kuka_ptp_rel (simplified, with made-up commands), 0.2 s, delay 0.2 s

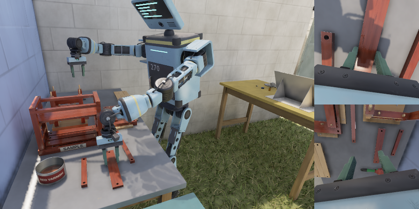R joints 95 47 -74 80 85 -102 123, 529 -343 1102, 1 0 -100, 100 -1 1, 56. L joints 75 12 -72 28 52 -75 91, 623 298 836, 8 25 -97, 95 -31 0, 42. Torso joints 512. Base. Camera 920 949 1402, -61 -70 -37, -77 64 4

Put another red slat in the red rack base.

R: PTP_REL {A1 -0.02, A2 0.03, A3 0.00, A4 0.06, A5 0.01, A6 0.01, A7 0.02}
L: PTP_REL {A1 1.03, A2 4.78, A3 0.83, A4 10.81, A5 -0.23, A6 -5.83, A7 3.19}
L: GRIP(32.0)
